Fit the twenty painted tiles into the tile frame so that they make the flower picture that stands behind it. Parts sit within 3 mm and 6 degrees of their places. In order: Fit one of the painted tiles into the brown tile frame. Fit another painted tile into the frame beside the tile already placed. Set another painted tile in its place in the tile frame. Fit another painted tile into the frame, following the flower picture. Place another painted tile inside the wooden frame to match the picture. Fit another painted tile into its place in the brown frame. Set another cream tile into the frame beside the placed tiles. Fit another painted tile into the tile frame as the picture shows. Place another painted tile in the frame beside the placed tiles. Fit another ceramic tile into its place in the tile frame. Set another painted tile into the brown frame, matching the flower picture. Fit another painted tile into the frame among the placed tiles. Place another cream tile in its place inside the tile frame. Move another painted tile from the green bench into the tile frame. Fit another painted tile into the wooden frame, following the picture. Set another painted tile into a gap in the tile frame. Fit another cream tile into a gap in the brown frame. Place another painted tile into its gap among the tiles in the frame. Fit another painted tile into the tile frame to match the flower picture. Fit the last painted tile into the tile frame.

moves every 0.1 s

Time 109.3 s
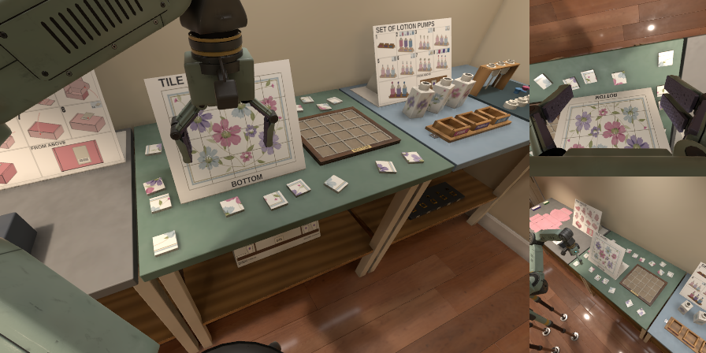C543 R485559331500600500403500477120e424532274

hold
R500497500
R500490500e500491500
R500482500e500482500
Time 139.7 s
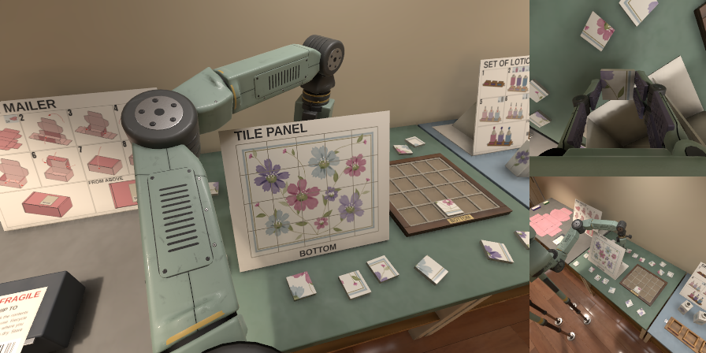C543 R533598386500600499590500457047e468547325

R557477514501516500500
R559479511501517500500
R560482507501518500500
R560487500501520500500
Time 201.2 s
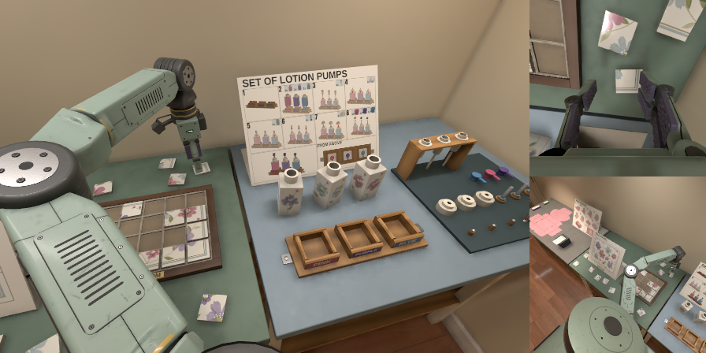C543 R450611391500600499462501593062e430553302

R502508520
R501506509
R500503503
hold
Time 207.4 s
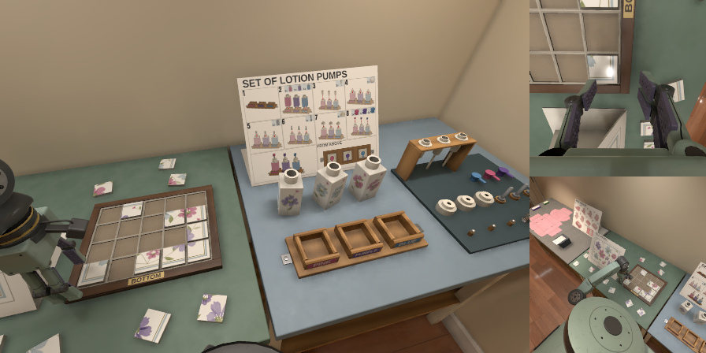C543 R408609299500600501525501403062e414564210

R468484453499499500500e523481462
R457489457499498500500e517493472
R449494463
R443498471500499500500
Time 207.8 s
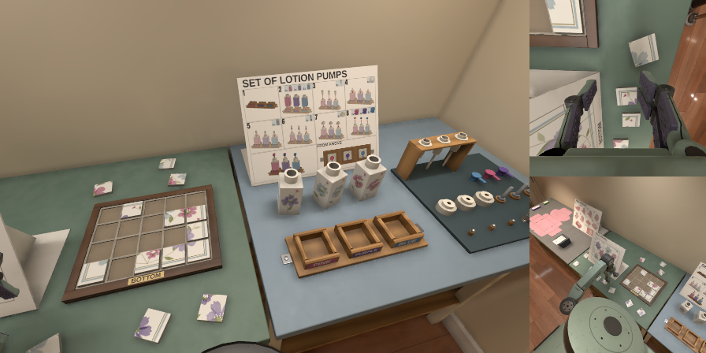C543 R390604281500600500527500404062e421559198

R441501478500499500500
R438504482
R438507484499499501500
R438509484499498501500
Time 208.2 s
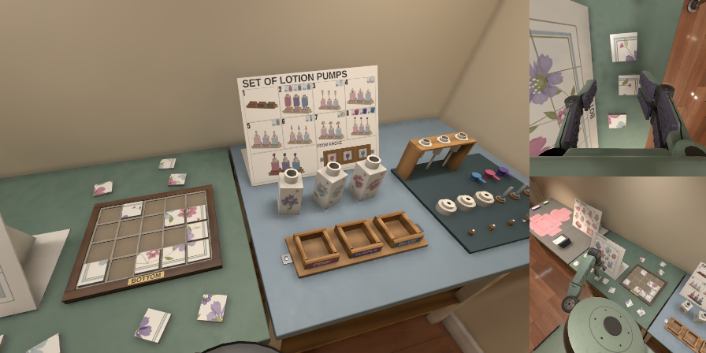C543 R365605272501600501528500404062e418561202

R438511485
R443514486
R452515487500499501500
R465514491
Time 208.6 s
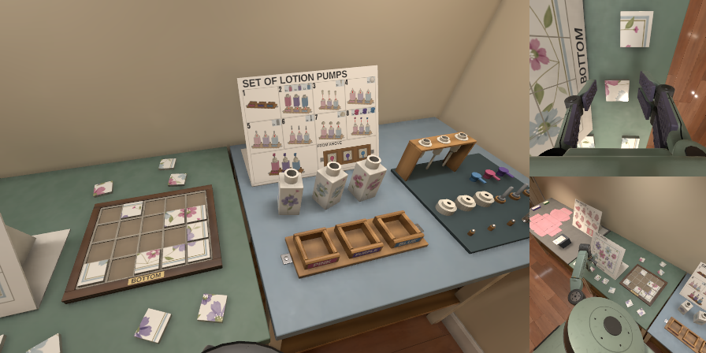C543 R341610265502600501530500404062e412564213

R479513496499499502500
R490508499
R497503501
hold
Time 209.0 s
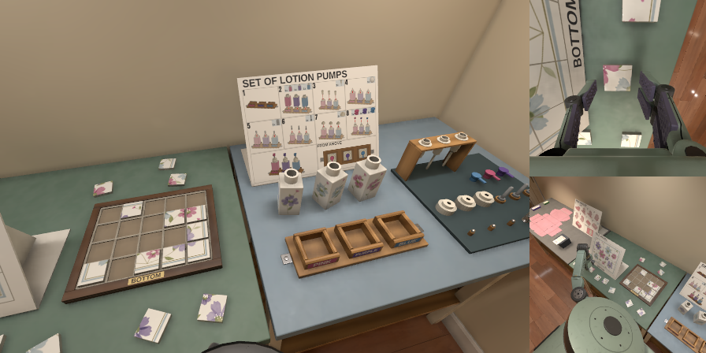C543 R335613264500600500530500405062e411565217

hold
hold
hold
R499507500
R499514499
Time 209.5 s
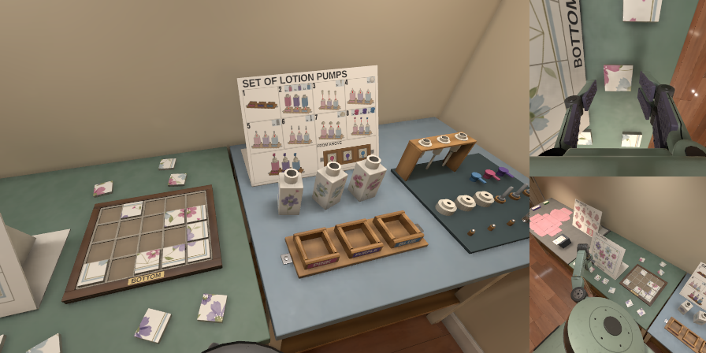C543 R335614264500600500530500405062e411566217

R500517499
R500514500
R500509500
R500504500500500500482
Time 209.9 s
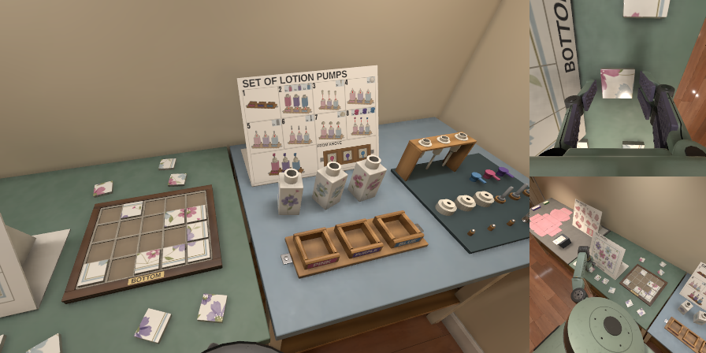C543 R335620264500600500530500405062e411569216

R500501500
hold
hold
hold
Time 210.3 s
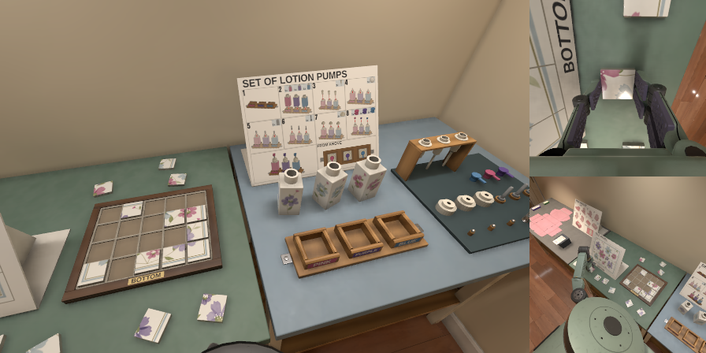C543 R335621264500600500530500405048e411569216

hold
R501499501
R503493502500497500500
R507486504500493500500
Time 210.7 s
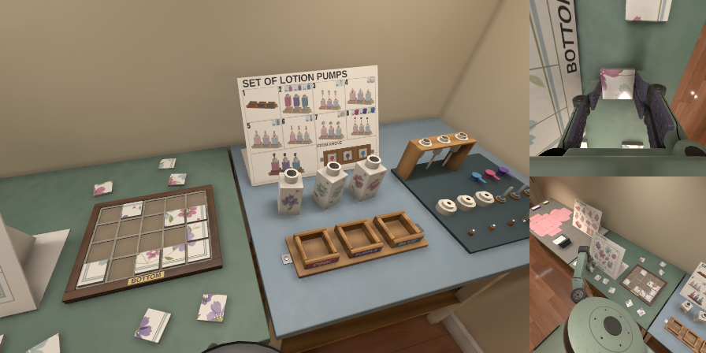C543 R336619264500600500533500406047e411568216

R518480509500485500500
R529478514500477500500
R539479516500471500500
R543481516500468499500
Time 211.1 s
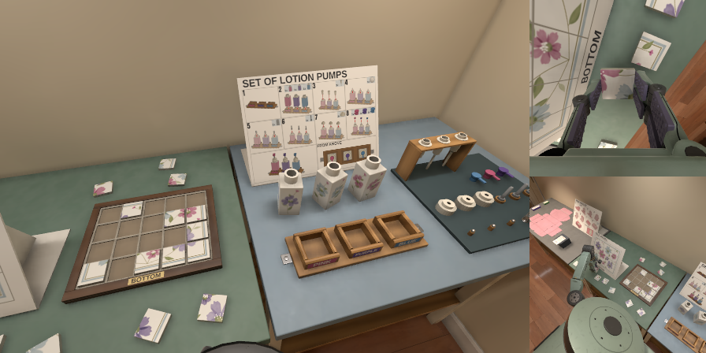C543 R349610270499600500564500423047e414564210

R546482515501466499500
R548483514501466499500
R550484514500466499500
R548486515500466498500
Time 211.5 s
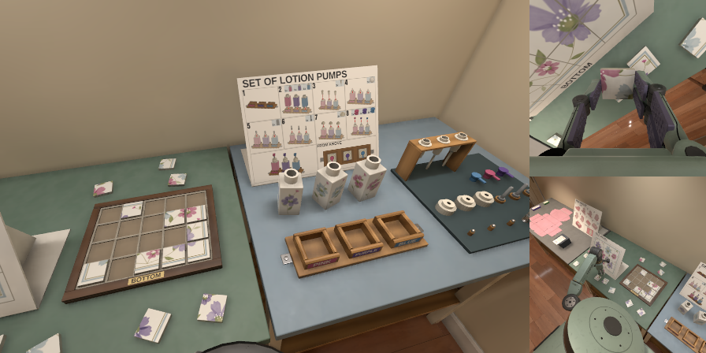C543 R369603276499600500593501463047e418558203

R548488517500465498500
R548490519500465499500
R545492522500465499500
R544495525501464499500
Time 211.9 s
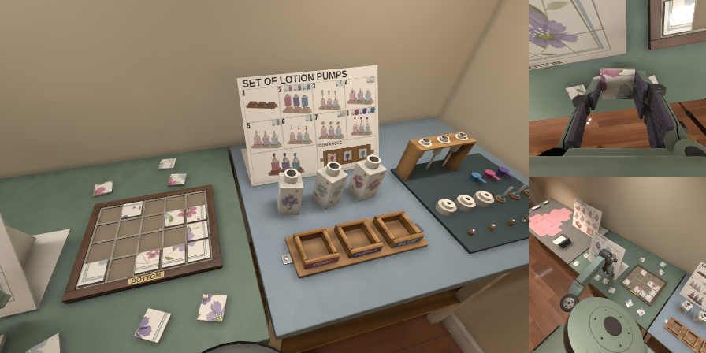C543 R389599285499600500599501515047e421551201

R542498529501464499500
R538501531500465499500
R536504535500465499500e490495524
R533506538500465500500e486502528
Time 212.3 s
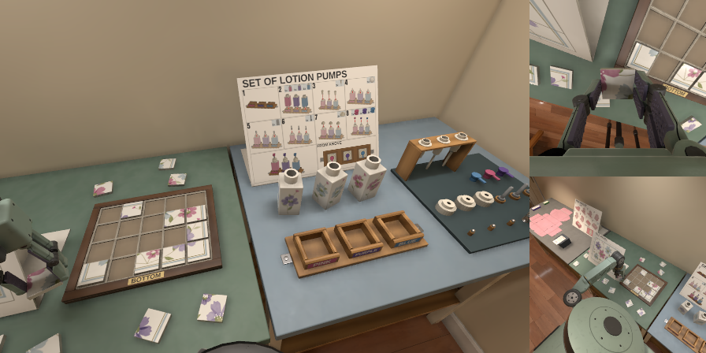C543 R405600299500600500579500562047e420545208

R529508540500466500500e483508533
R527510542500465500500e485503538
R526512544501465500500e486505542
R524513545501466500500e487508544
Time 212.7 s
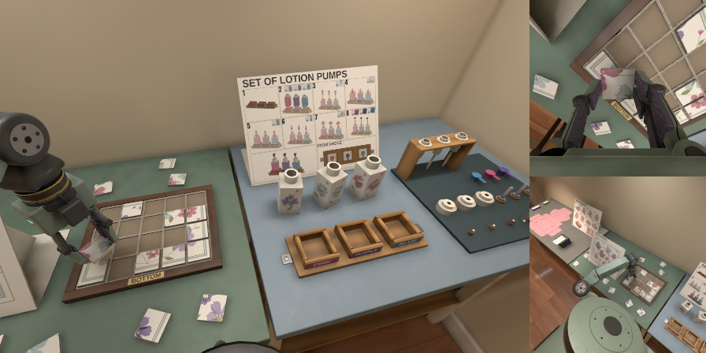C543 R417605317500600500539501592047e414546225

R523514545501467500500e491504546
R523514546500466500500e496497547
R522512541500468500500e496506544
R520512535501472500500e496512537
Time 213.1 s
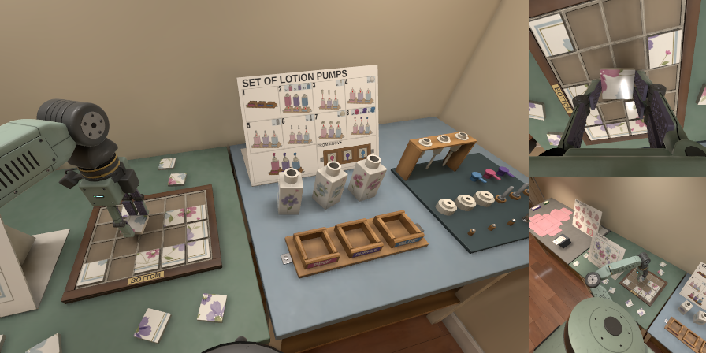C543 R426610335500600499492501600047e411548245

R515512526501480500500
R509510516501487500500
R504505507
R501502502
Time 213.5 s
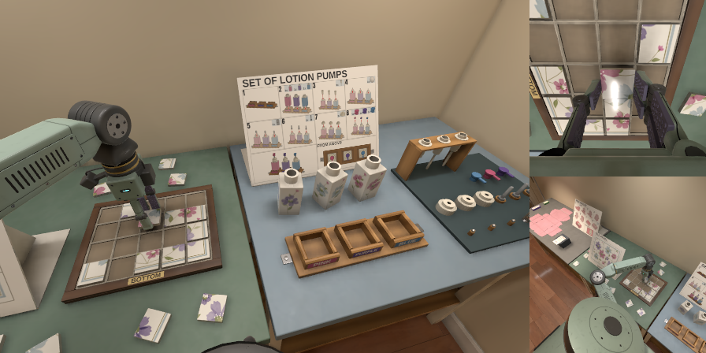C543 R430614342500600500476500597047e410550253

R500500500500500500500
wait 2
R500503500
R500507500
R500509500
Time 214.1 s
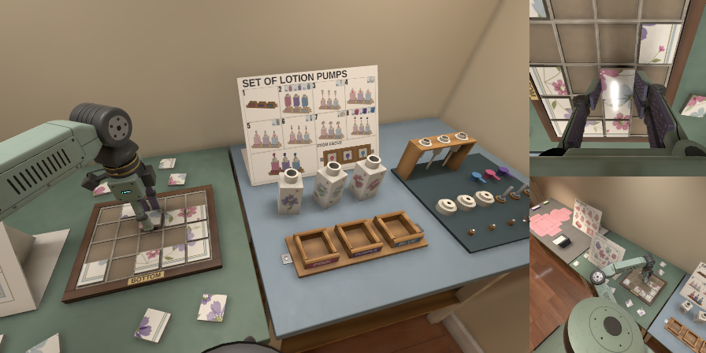C543 R430615342500600500476500597047e410551253

R500507499
R500505499
R500502500500499500510
R500501500500499500507
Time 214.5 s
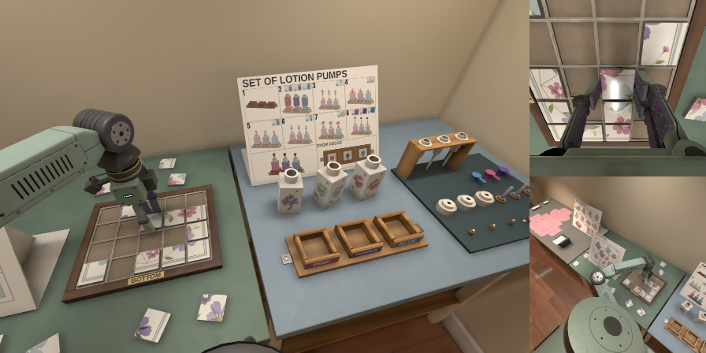C543 R430618341500600500476500597049e410552253

hold
R500500500
R499499501500500500507
R496493503
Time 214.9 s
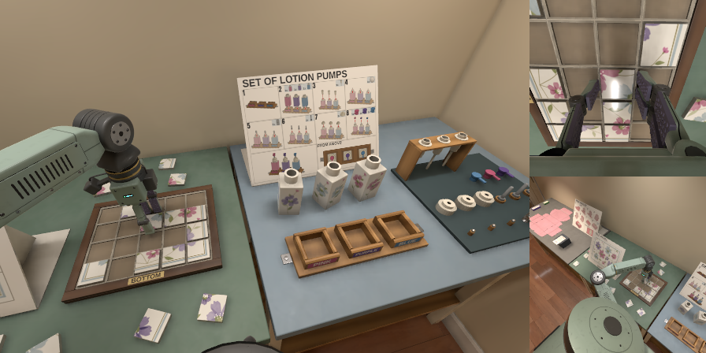C543 R430617342500600500475500597056e410552253

R490487507
R477485516500498500500
R463486525500497500500
R453490532500496500500
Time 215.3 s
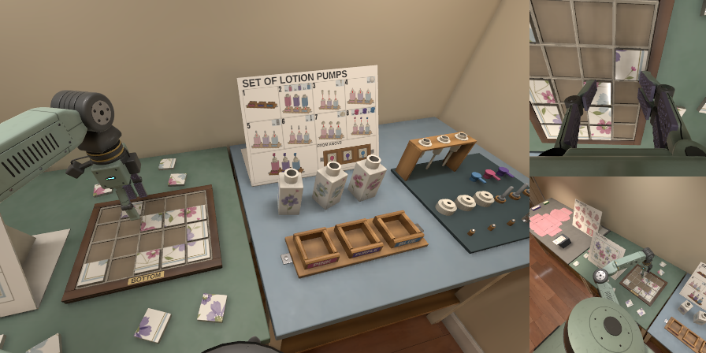C543 R418611350501600500472500596062e411551258

R448494535500496500500
R446497537500495501500
R447500536500495501500
R451503533501496501500
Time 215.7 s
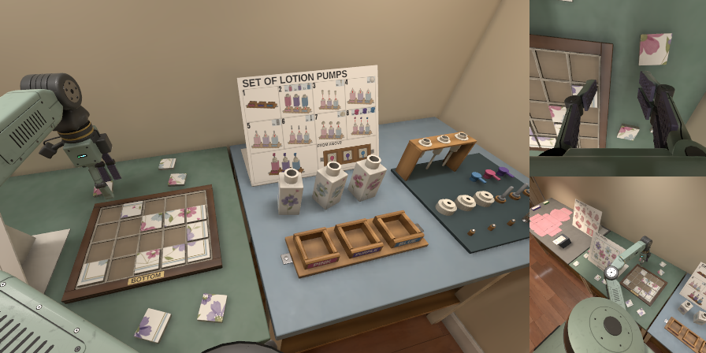C543 R396610365502600499466501594062e414554275

R454506531501497501500
R467509522500497502500
R480510514
R490506506
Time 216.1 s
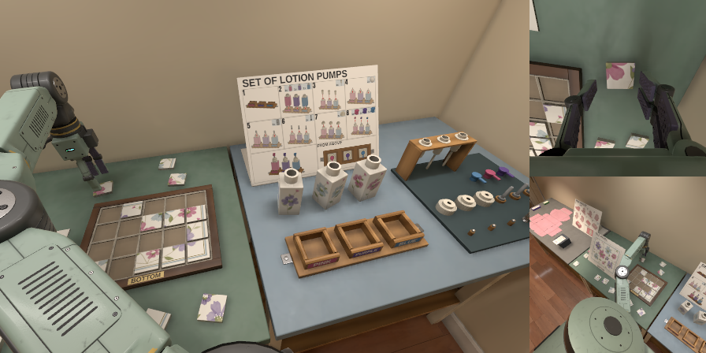C543 R383613373501600499463501593062e421560291

hold
R500500500501500501500
hold
hold
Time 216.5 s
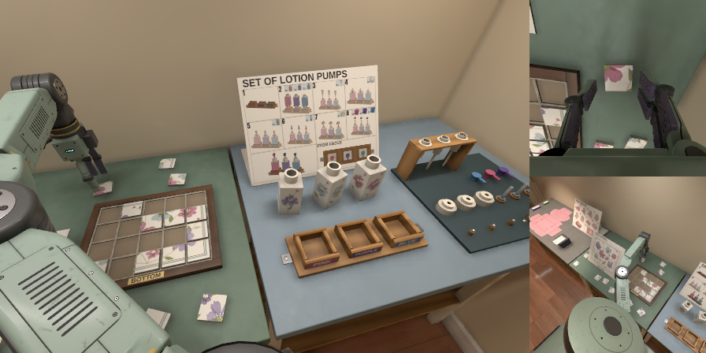C543 R383613373500600500463500593062e421560291

R500500501
hold
R500504501
R500511501
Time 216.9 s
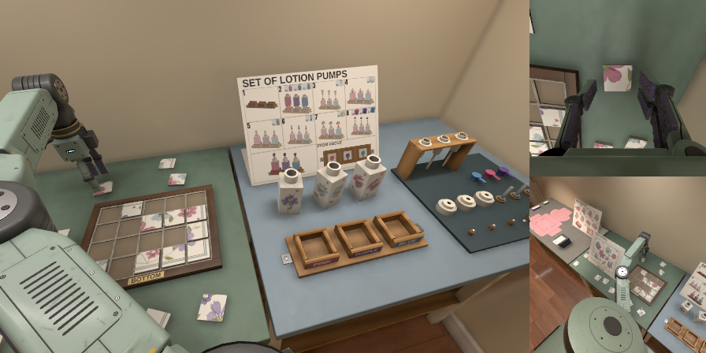C543 R383614373500600500463500593062e421560291

R500515501
R500515500
R500512500
R500507500
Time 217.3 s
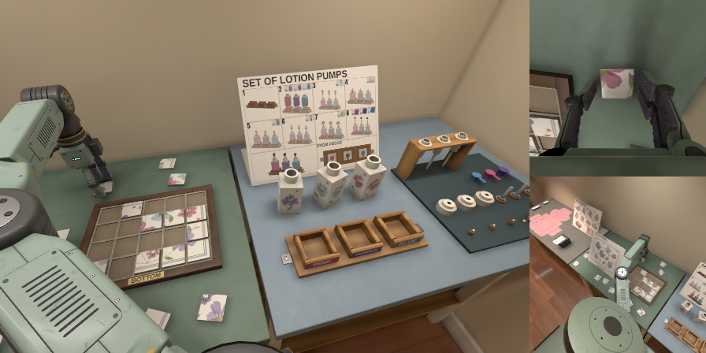C543 R383620373500600500463500593062e420563291

R500503500500500500482
hold
hold
hold
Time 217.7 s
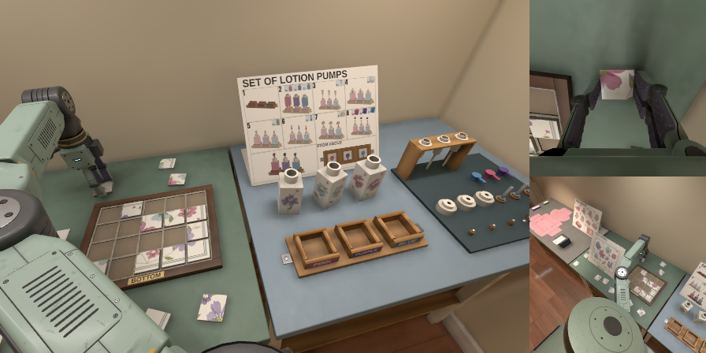C543 R383621373500600500463500593048e420563291

hold
hold
R501496499500501500500
R503489498500504500500
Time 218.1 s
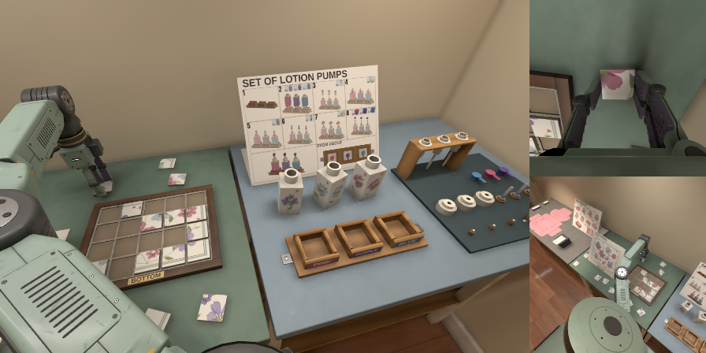C543 R383619373500600500464500593047e420563291

R509483494500510500500
R518480489500519500500
R525482482500526500500
R530485476500530499500
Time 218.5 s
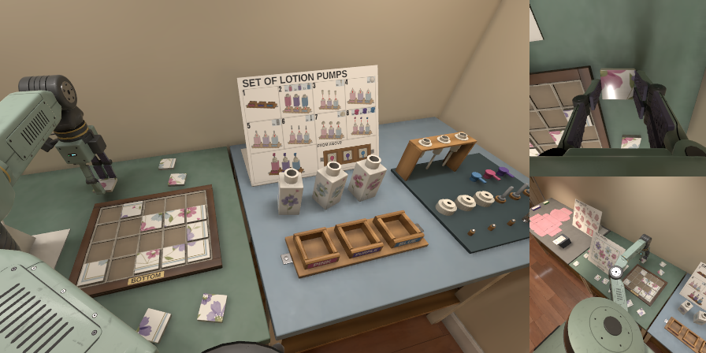C543 R392612367499600500493500600047e416558282

R532490471500531499500
R534492468499533499500
R534495467499532499500
R534497467499531499500e492500466
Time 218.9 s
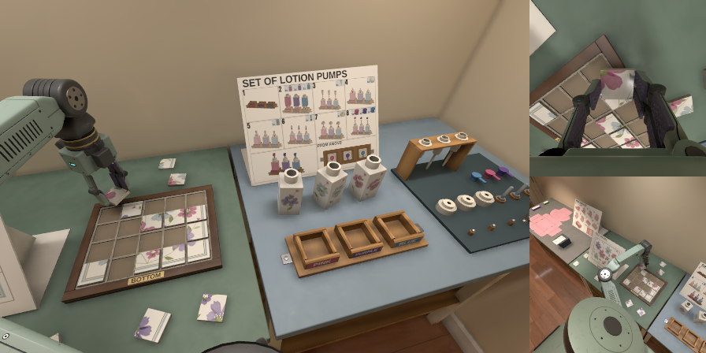C543 R406609354499600501539500592047e412553265

R534499467499531499500e493503467
R535500466499532499500
R534502467499532499500
R533504469499532498500
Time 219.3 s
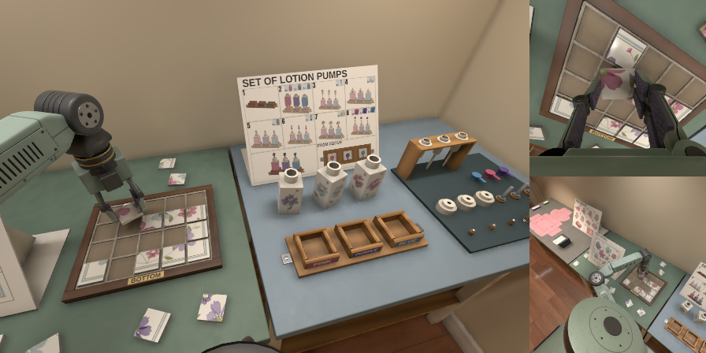C543 R421609340499600500577501564047e409554252

R532506471499532498500
R529507474500529499500
R524508479500524499500
R516509486499517499500
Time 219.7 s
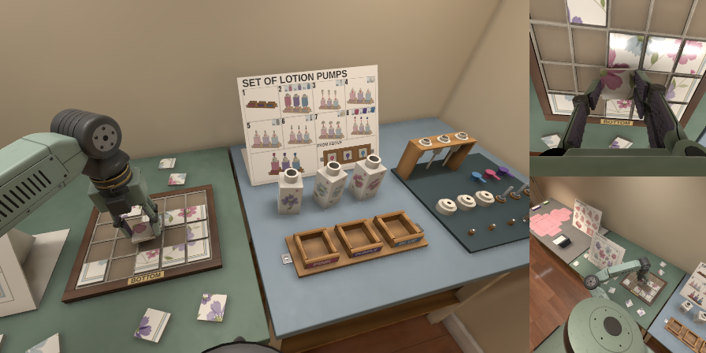C543 R432612330500600500596500530047e408557243

R509507493499509499500
R503503497500504500500
hold
R500500500
hold
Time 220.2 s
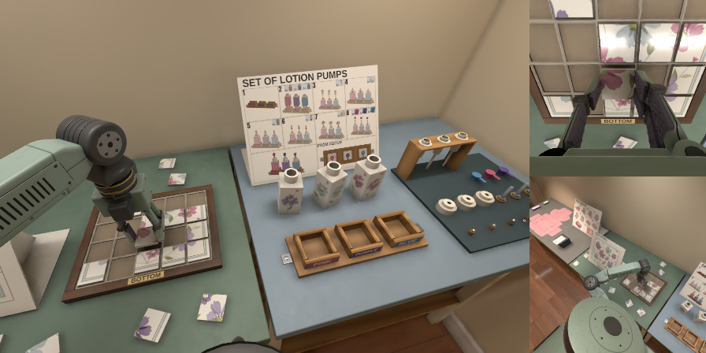C543 R433614328500600500597500524047e408558242

R500502501
R500505501
R500508500
R500508500
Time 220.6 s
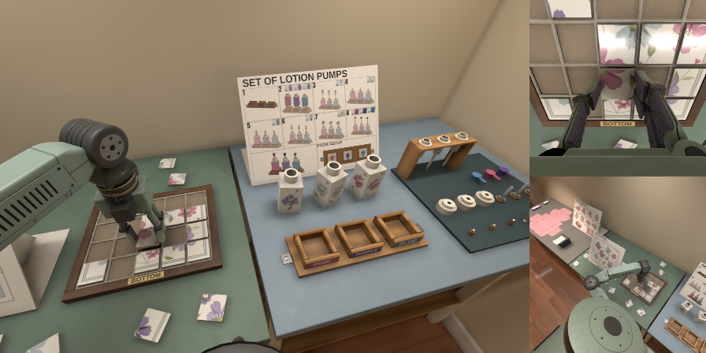C543 R433616328500600500597500524047e408559242

R500506500
R500503500
R500501500500500500510
R500500500500500500507
